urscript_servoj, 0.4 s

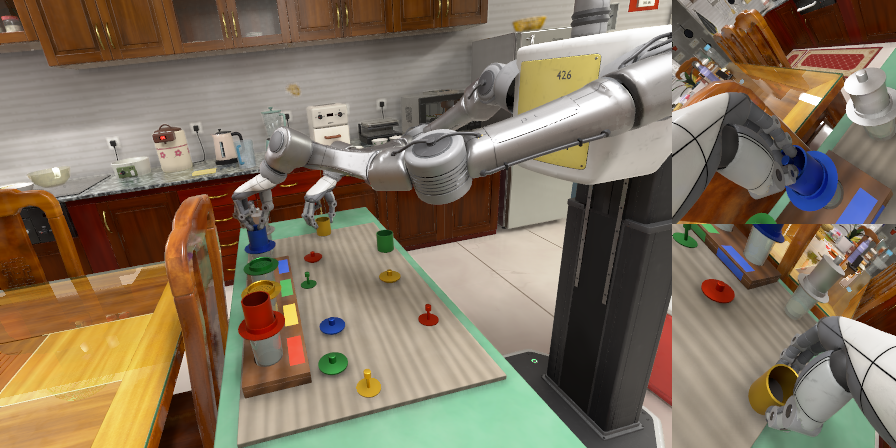R joints 14 61 -23 112 50 -58 20, 600 -412 53, 0 0 -100, 96 29 0, 42, tips 14 21 134, 25 79 135, 7 78 135, -11 47 60. L joints 75 1 -57 52 35 -60 44, 796 -178 164, 8 -3 -100, -92 39 -9, 7, tips 17 -40 133, 25 -64 135, 7 -62 134, -11 -46 60. Torso joints 733. Base. Camera 732 712 485, -14 -92 -37, -97 20 -11
servoj([0.2466, 1.0731, -0.4024, 1.9475, 0.8653, -1.0115, 0.3550]) # right
rq_move(152) # right
set_thumb([0.014, 0.021, 0.134]) # right
set_index([0.025, 0.079, 0.135]) # right
set_middle([0.007, 0.078, 0.135]) # right
set_ring([-0.011, 0.047, 0.060]) # right
servoj([1.3130, 0.0157, -0.9996, 0.9102, 0.6188, -1.0546, 0.7643]) # left
rq_move(238) # left
set_thumb([0.017, -0.040, 0.133]) # left
set_index([0.025, -0.064, 0.135]) # left
set_middle([0.007, -0.062, 0.134]) # left
set_ring([-0.011, -0.046, 0.060]) # left
set_torso([0.733])
set_base([0.000, 0.000, 0.0000])

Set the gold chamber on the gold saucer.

servoj([0.2584, 1.0958, -0.3882, 1.9734, 0.8896, -1.0377, 0.3683]) # right
rq_move(190) # right
set_thumb([0.013, 0.032, 0.132]) # right
set_index([0.025, 0.073, 0.134]) # right
set_middle([0.007, 0.073, 0.134]) # right
set_ring([-0.011, 0.046, 0.060]) # right
servoj([1.3234, 0.0246, -0.9878, 0.9304, 0.6245, -1.0774, 0.7630]) # left
rq_move(219) # left
set_thumb([0.016, -0.037, 0.134]) # left
set_index([0.025, -0.066, 0.135]) # left
set_middle([0.007, -0.065, 0.135]) # left
set_ring([-0.011, -0.043, 0.071]) # left
set_base([0.000, 0.000, 0.0004])
